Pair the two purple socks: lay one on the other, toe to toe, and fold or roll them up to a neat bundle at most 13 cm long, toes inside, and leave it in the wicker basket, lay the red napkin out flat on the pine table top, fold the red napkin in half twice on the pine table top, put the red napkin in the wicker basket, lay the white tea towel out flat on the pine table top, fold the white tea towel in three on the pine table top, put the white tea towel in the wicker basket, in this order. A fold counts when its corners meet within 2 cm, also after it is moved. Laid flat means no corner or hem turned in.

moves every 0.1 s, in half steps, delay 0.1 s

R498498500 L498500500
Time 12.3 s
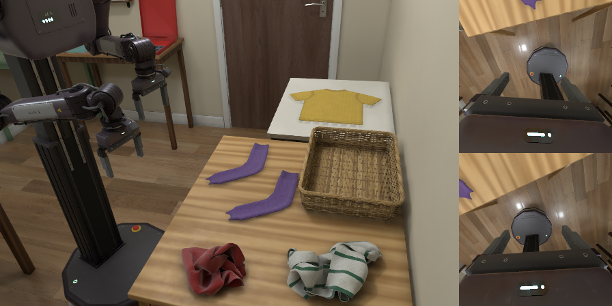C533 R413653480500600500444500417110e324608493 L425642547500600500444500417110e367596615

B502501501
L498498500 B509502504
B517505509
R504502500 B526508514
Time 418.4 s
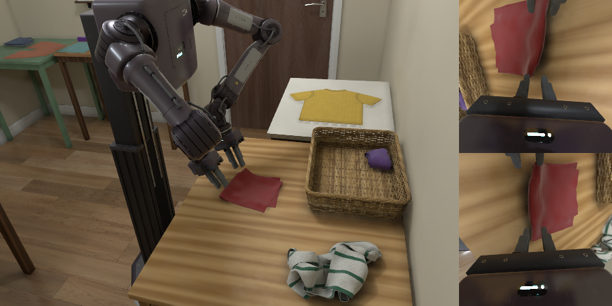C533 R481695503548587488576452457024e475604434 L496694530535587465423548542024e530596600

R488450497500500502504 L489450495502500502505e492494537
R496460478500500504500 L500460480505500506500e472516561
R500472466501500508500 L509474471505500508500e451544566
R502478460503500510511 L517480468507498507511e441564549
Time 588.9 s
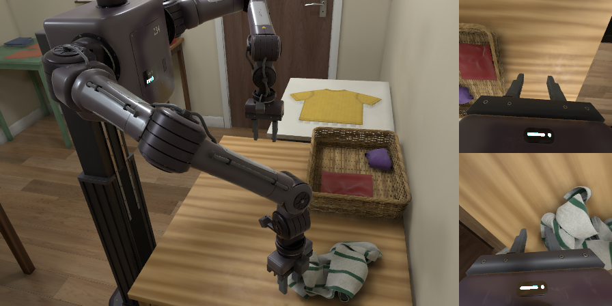C533 R524698401500600500575500566037e470577385 L519654506499600500405500530049e517558574

R500524502500500498500
R496524498
R494520497
R498514498
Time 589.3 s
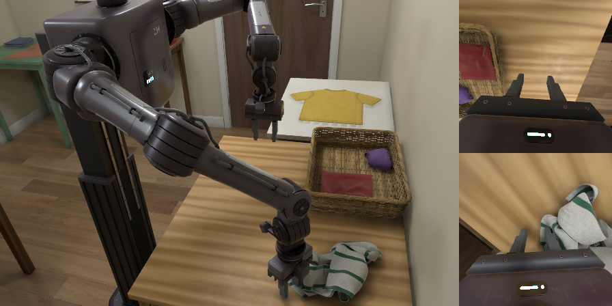C533 R525703402500600500575500566037e471581388 L519654506500600500405500530049e517558574

R498508500
R496508500
hold
hold
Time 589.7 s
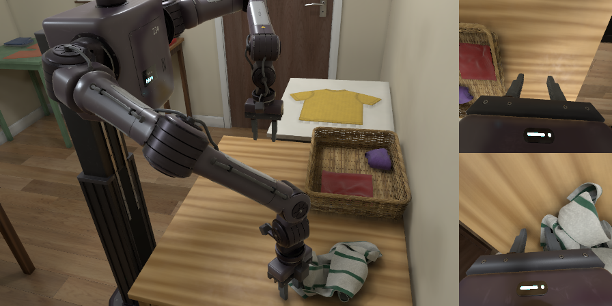C533 R525704401501600500575499566037e471582388 L519654506500600500405500530049e517558574

R491508495
R487506491
R481506488
R478506484
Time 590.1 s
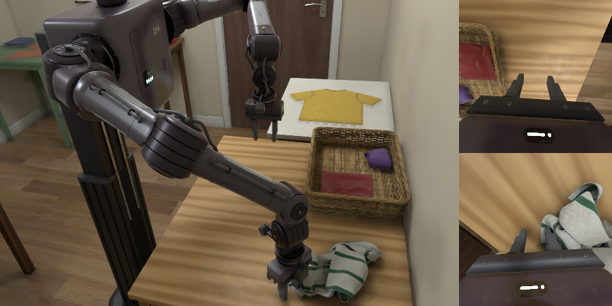C533 R524704401501600501575498566037e471582387 L519654506499600500405500530049e517558574

R476506482
R478506484
R483506490
R487504493
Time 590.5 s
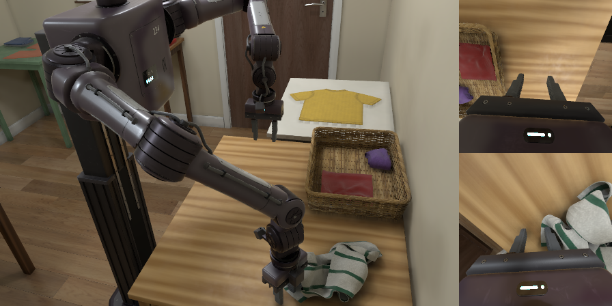C533 R521704398502600501575498566037e469581385 L519654506500600500405500530049e517558574

R489496495
R494488499
R505482506
R511482511
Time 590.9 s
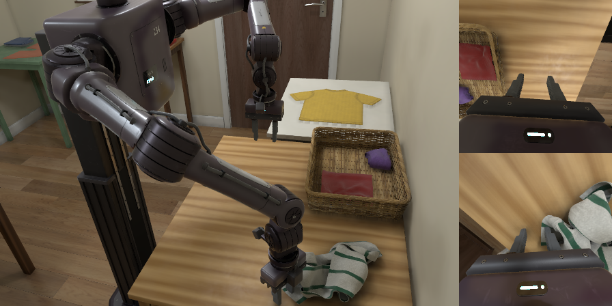C533 R520703398501600500575499566037e468581384 L519654506499600500405499530049e517558574

R514490515
R514502515
R507514511
R503518506
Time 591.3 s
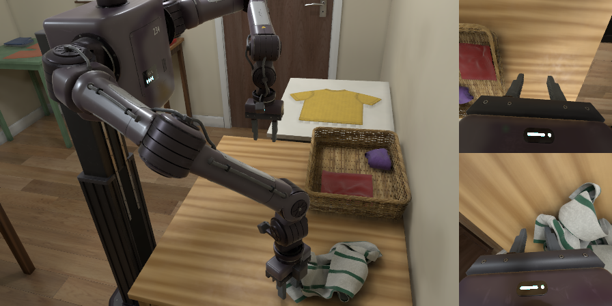C533 R524702401500600500575500566037e470580386 L519654506500600500405500530049e517558574

R500514502
R498508500
hold
hold
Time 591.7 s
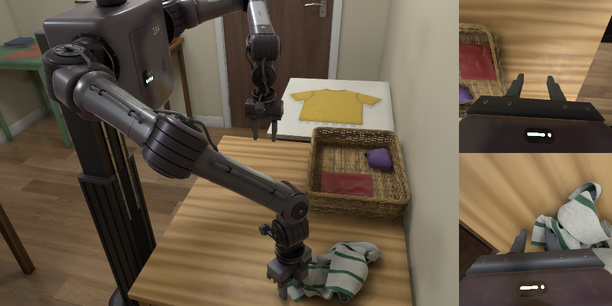C533 R524704401501600500575499566037e471582388 L519654506500600500405500530049e517558574

hold
R496508498498500500463
hold
hold
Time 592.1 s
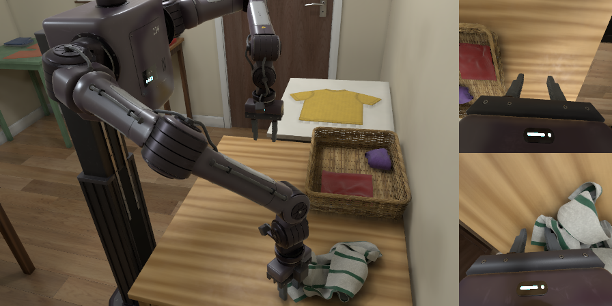C533 R524704401501600500575499566037e471583388 L519654506500600500405500530049e517558574

hold
hold
hold
R492508497
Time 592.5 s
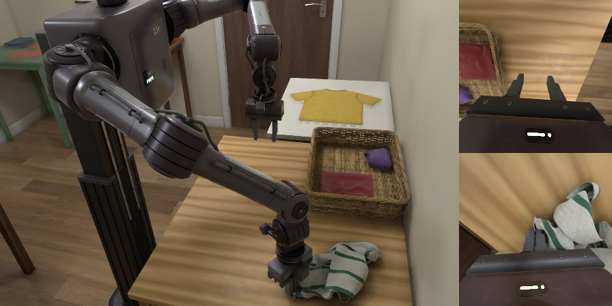C533 R525704402502600500575499566002e471583388 L519654507499600500405500530049e517558574

hold
R492506497
R492492497
R492476497
R498460498
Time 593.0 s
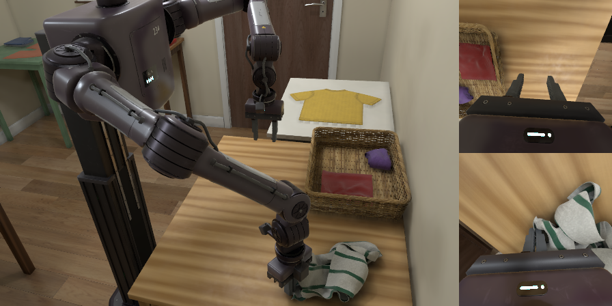C533 R524704401501600500575500566002e471582387 L519654506499600500405500530049e517558574

R496456500
R496464500
R498478500
R498490500
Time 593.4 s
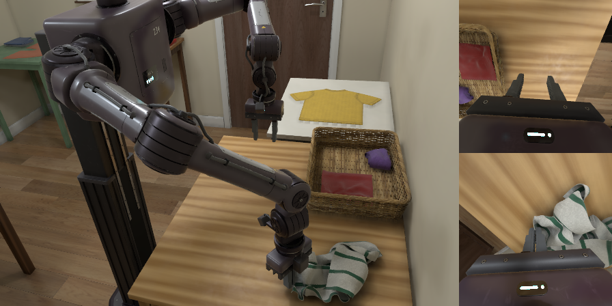C533 R524696401501600500575500566002e469577384 L519654506500600500405500530049e517558574

hold
hold
hold
R495468507500506500500 L496490498492500503500
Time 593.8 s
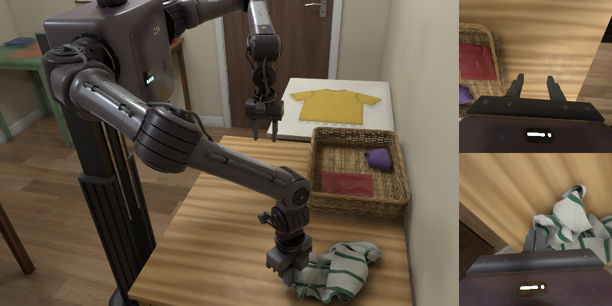C533 R524695401501600500575500566002e469576384 L519654506499600500405500530049e517558574

R491438511500514500500 L494482497483500506500
R488416515500518502500 L492478497475500507500
R486406520500520502500 L490474497471500507500
R484402522500522500500 L490472497471500509500
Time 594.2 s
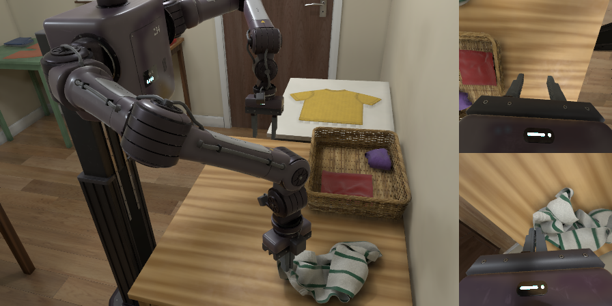C533 R523680404501600500582500557002e466570380 L518651505495599486405500530049e512558583

R482404524500522502500e486452485 L492474497471500509500
R479406530500520502500 L493476495471500509500
R478408535500520502500 L491476495471500509500
R474410537500520500500 L489476495473500509500
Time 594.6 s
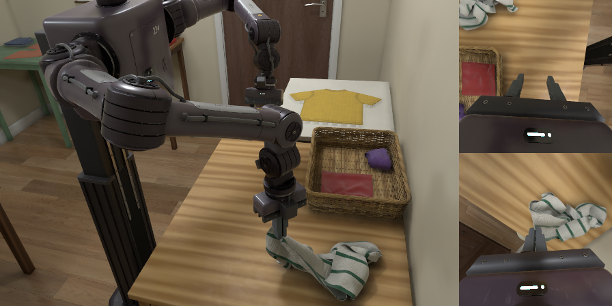C533 R519659410501600500590500543002e461560375 L517645504488593464405500530049e501560596

R474408539500520500500e492444503 L491474495473500509500
R474408537500522502500e495422513 L491474495473500507500
R474408537500522502500e494420519 L491476495473500507500
R474408537500520502500e490426519 L491476495473500509500
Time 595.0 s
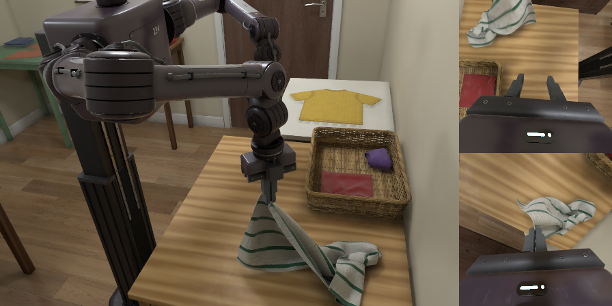C533 R514639418501600500596499528002e458547375 L515640503483582446405500530049e491563604

R474410537500520502500e486424524 L493476495473500509500
R474410537500520500500e481422528 L491474495473500509500
R474410537500520500500e477424531 L491474495473500509500
R474408537502520500500e475434529 L489476495473500509500
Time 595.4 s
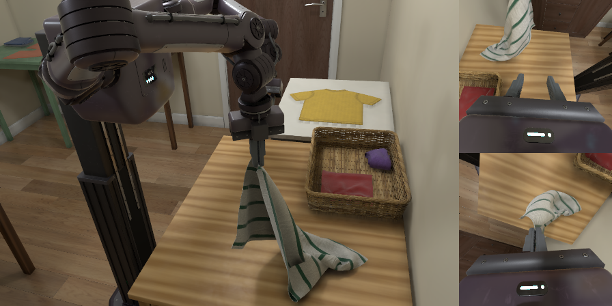C533 R508619426501600499599500513002e454530380 L514634502478568430405500530049e484564608

R476408537502520500500e471438529 L489476495473500507500
R476408535500520502500e470440535 L491476495473500509500
R474408535500520502500e466438540 L491476495471500509500
R474410537500522500500e466448536 L491474493471500509500
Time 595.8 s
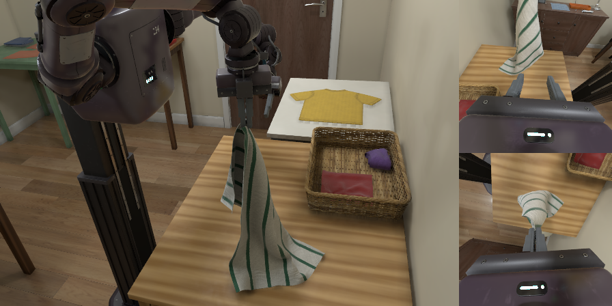C533 R503598435500600499600500498002e447515386 L512629502473550417405500530049e479565610

R474410537500522500500e466452538 L491474495473500509500
R474410535500520500500e464454542 L491476493473500509500
R476408535500520500500e468460542 L491474493473500507500
R475414533502520502500e467462546 L489476495475500507500
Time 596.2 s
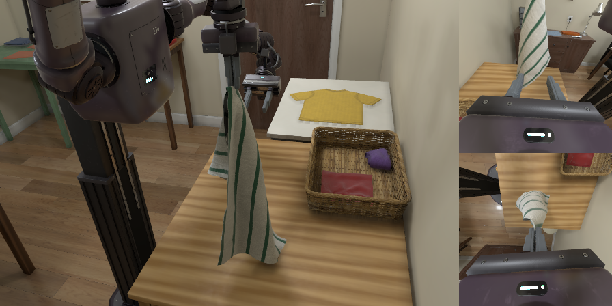C533 R498578443501600499598499482002e438504395 L511624500471529409405500531049e477566611

R477422531502518502500e463462550 L491478495477500507500
R482442522500512500500 L493484495483500506500
R489462513500508500500 L496490496488500503500
R494482503 L496496496
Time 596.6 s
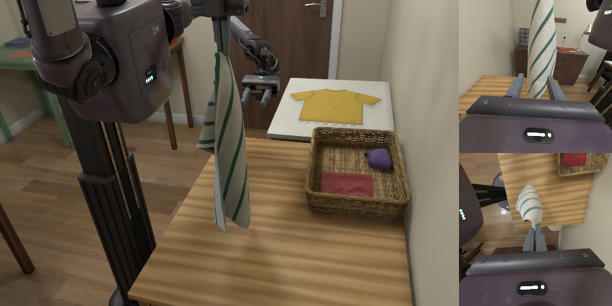C533 R494563450500600499596500470002e430497404 L510620500470513406405500531049e477566611

L498498496
L498498498500500500500
R496500498
hold
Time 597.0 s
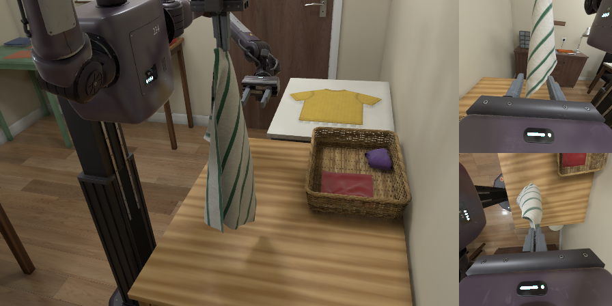C533 R494562450500600500595500469002e430496405 L510620500469512405405500531049e477566611

hold
R496500498
R496500496 L498498496
R496500496
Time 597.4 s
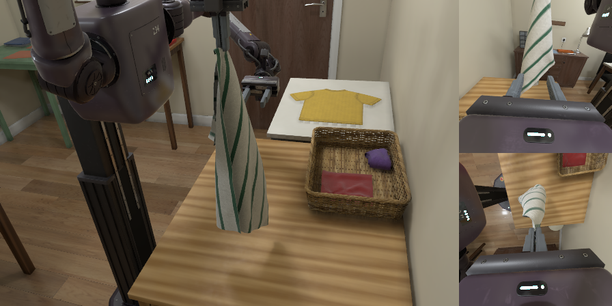C533 R494562450500600500595500470002e430496405 L510620500470512405405500531049e477566611

hold
hold
hold
hold
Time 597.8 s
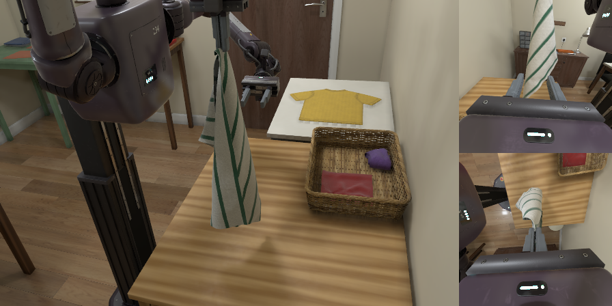C533 R494562450500600500595500470002e430496405 L510619499470512405405500531049e477566611

hold
hold
hold
hold
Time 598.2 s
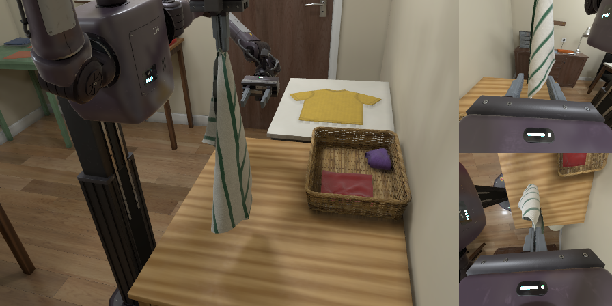C533 R494562450500600500595500470002e430496405 L510619499470512405405500531049e477566611

hold
hold
hold
hold
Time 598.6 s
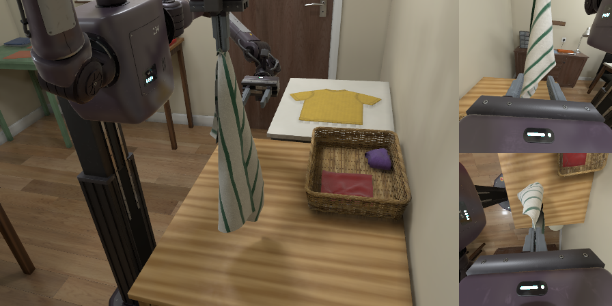C533 R494562450500600500595500470002e430496405 L510619499470512405405500531049e477566611

hold
hold
hold
hold
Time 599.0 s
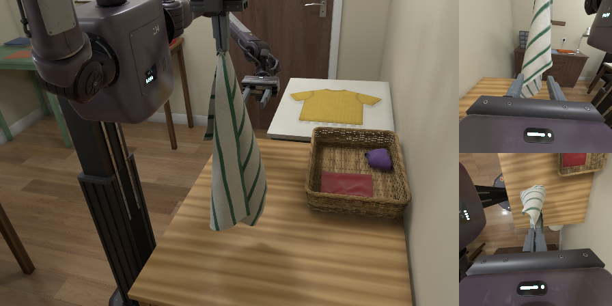C533 R494562450500600500595500470002e430496405 L510619499470512405405500531049e477566611

hold
hold
hold
hold
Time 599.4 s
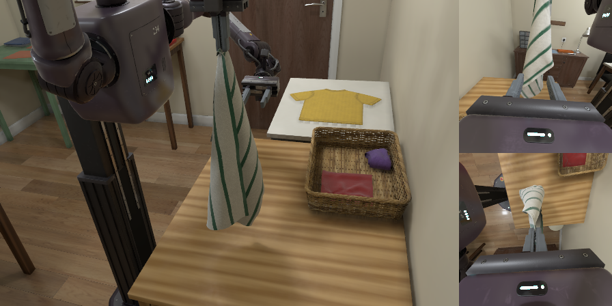C533 R494562450500600500595500470002e430496405 L510619499470512405405500531049e477566611

hold
hold
hold
hold
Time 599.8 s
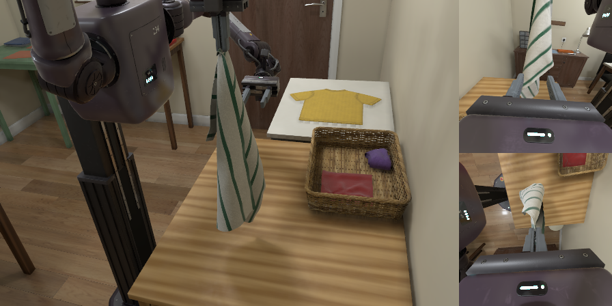C533 R494562450500600500595500470002e430496405 L510619499470512405405500531049e477566611

hold
hold
hold
hold
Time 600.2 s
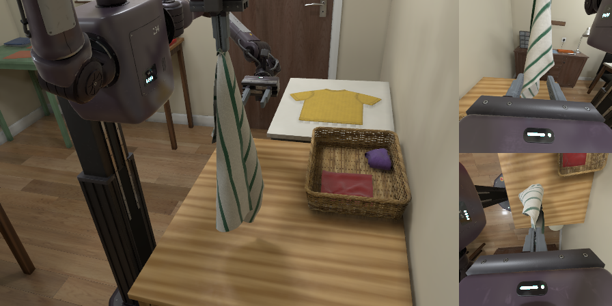C533 R494562450500600500595500470002e430496405 L510619499470512405405500531049e477566611

hold
hold
hold
hold
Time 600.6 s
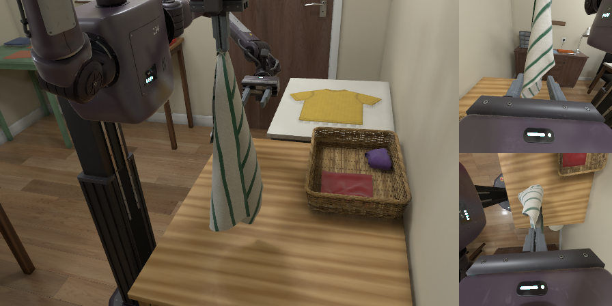C533 R494562450500600500595500470002e430496405 L510619499470512405405500531049e477566611

hold
hold
hold
hold
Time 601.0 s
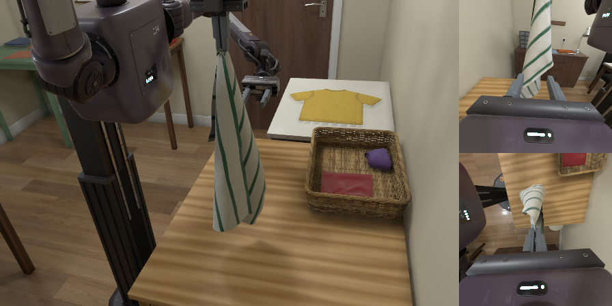C533 R494562450500600500595500470002e430496405 L510619499470512405405500531049e477566611

hold
hold
hold
hold
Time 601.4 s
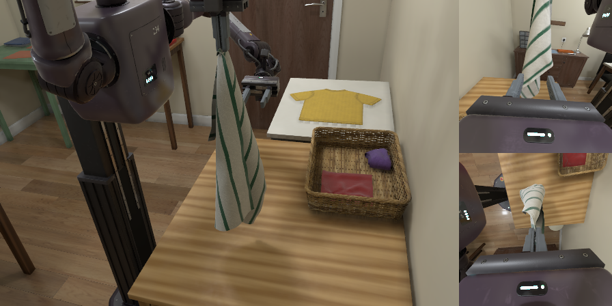C533 R494562450500600500595500470002e430496405 L510619499470512405405500531049e477566611

hold
hold
hold
hold
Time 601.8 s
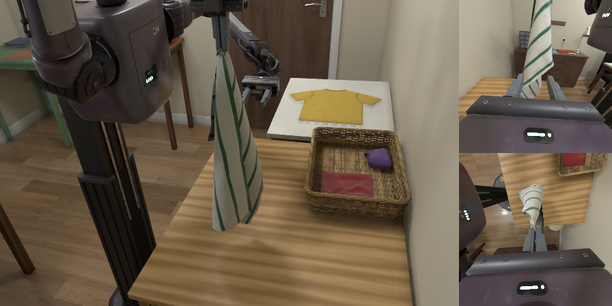C533 R494562450500600500595500470002e430496405 L510619499470512405405500531049e477566611

hold
hold
hold
hold
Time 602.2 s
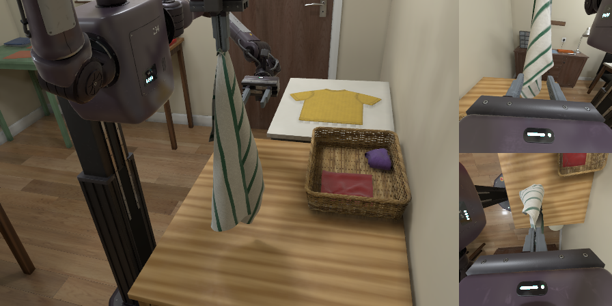C533 R494562450500600500595500470002e430496405 L510619499470512405405500531049e477566611

hold
hold
hold
hold
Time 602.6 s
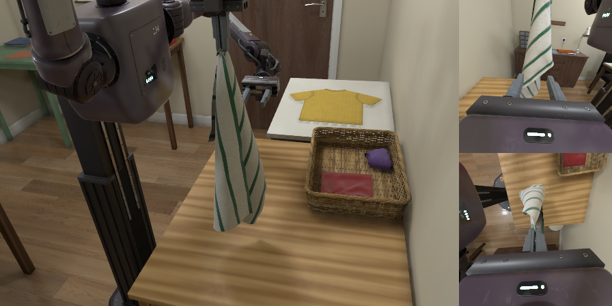C533 R494562450500600500595500470002e430496405 L510619499470512405405500531049e477566611

hold
hold
hold
hold
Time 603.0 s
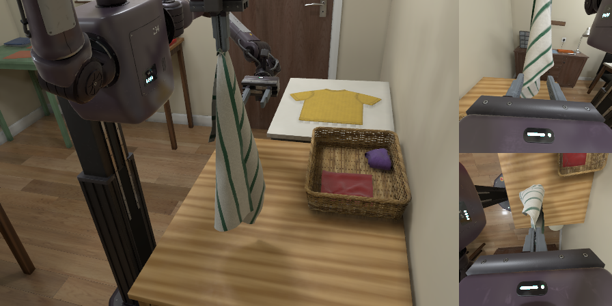C533 R494562450500600500595500470002e430496405 L510619499470512405405500531049e477566611

hold
hold
hold
hold
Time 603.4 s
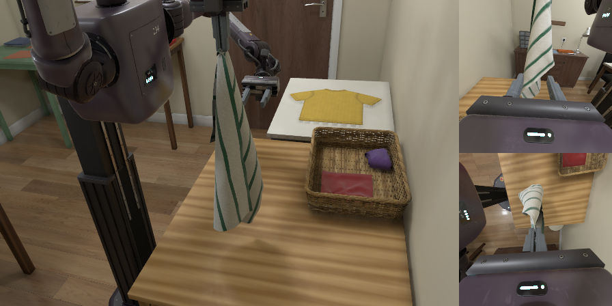C533 R494562450500600500595500470002e430496405 L510619499470512405405500531049e477566611

hold
hold
hold
hold
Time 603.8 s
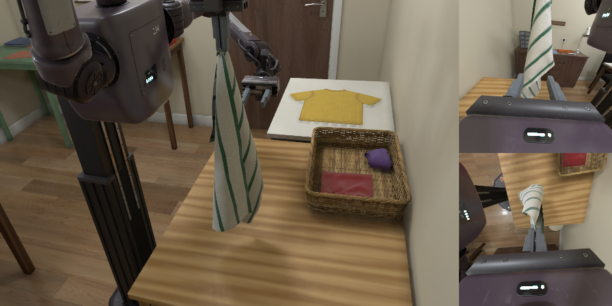C533 R494562450500600500595500470002e430496405 L510619499470512405405500531049e477566611

hold
hold
hold
hold
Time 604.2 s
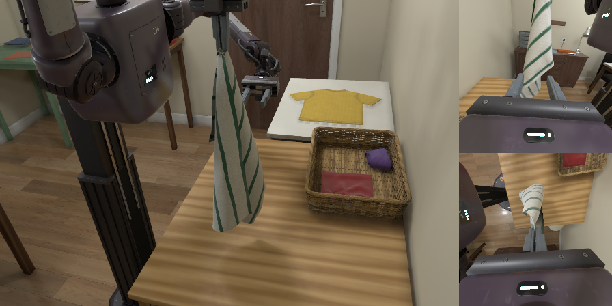C533 R494562450500600500595500470002e430496405 L510619499470512405405500531049e477566611

hold
hold
hold
hold
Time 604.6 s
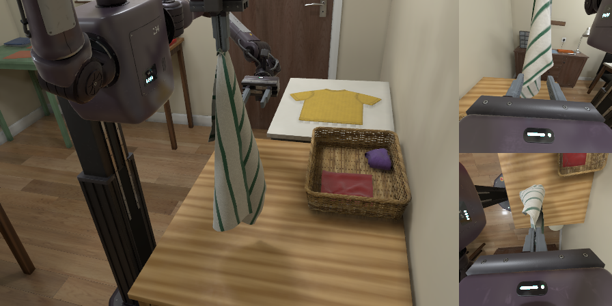C533 R494562450500600500595500470002e430496405 L510619499470512405405500531049e477566611

hold
hold
hold
hold
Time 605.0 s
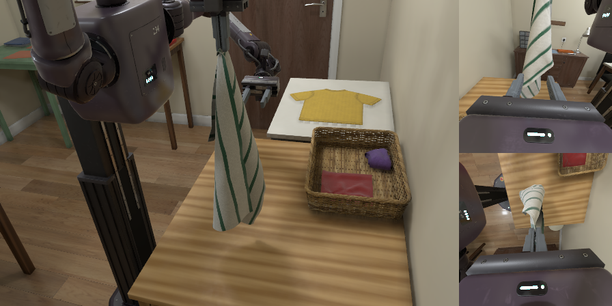C533 R494562450500600500595500470002e430496405 L510619499470512405405500531049e477566611

hold
hold
hold
hold
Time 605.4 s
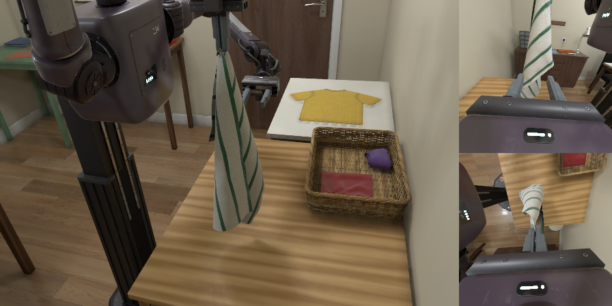C533 R494562450500600500595500470002e430496405 L510619499470512405405500531049e477566611

hold
R503500494500512500500 L497498488500494500500
R509502487500522500500 L500496478500488500500
R514502484500528500500e505498508 L501494472500484500500
R518502482500532498500e499494514 L503494468500482500500
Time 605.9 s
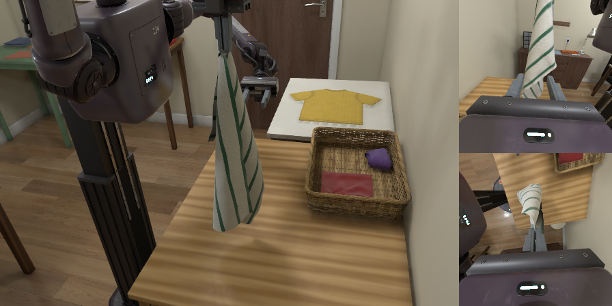C533 R496563448499600500591501459002e431496405 L510619496475512404403500525049e477566611

R518502482500536498500e507498509 L500494466500482500500
R518502484500538498500 L500492466500482500500
R520502482500538500500 L503494468500480500500
R518504482500536500500e515500508 L503494468500480500500
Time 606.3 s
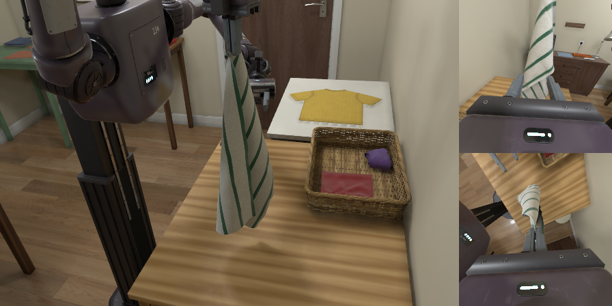C533 R501563445500600500577500436002e432496406 L511618489489512401401500511049e477567611

R515502486500530500500e509500507 L501494474500484500500
R509500489500524498500e511502505 L498496480500488500500
R505500491500520498500e510502501 L498496484500490500500
R505500491500520500500e510502503 L498496482500492500497
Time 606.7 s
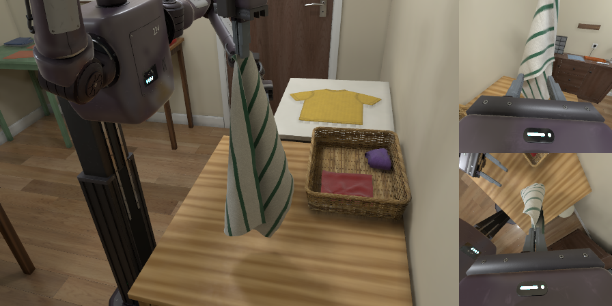C533 R504564442500600499561499421002e434496407 L512617484500511401400500500049e478567610

R509500489500520500500e507498509 L500496482500492500497
R509502489500520500500e501496512 L500498484500490500497
R507500491500520500500e505498508 L500498484500490498500
R507500491500522500500e510502503 L498496482500490498500
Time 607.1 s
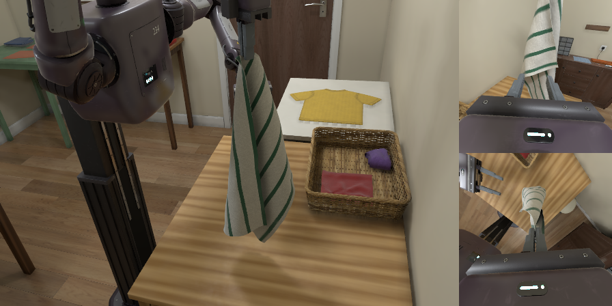C533 R507564440500600499548500413002e435496408 L513617480507511401400500493046e480568609

R507502489500522500500e512504501 L498494482500490500500
R507502489500520500500e512504501 L500496482500490500500
R507500491500520498500e512504501 L500498482500490500500
R509500491500520498500e512504503 L500496484500490500500
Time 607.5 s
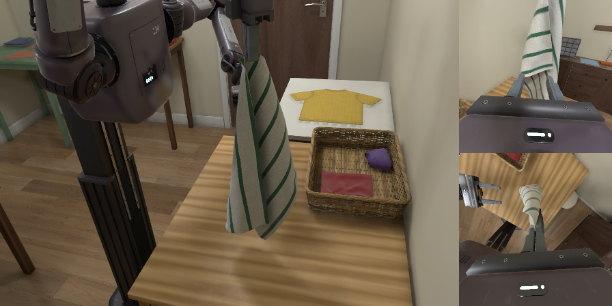C533 R509565438499600499534500406002e437496409 L513616477515511402401500485046e483569608

R507500491500520500500 L498496484502490500500
R507500491500520500500 L498496482502490500500
R507500489500522500500e509500507 L498496482500490500500
R509502489500522500500e503496512 L500496482500490500500
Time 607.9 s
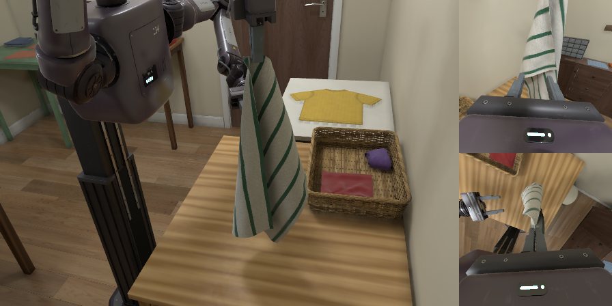C533 R511565437500600499519500402002e439497409 L514616473522512403402500478046e487570606

R507500491500520498500e505498510 L500496482500490500500
R507500491500520498500e510502503 L500496484500490500500
R507500489502520500500e514504501 L498496484500492500500
R507500489502520500500 L498496482500492498500
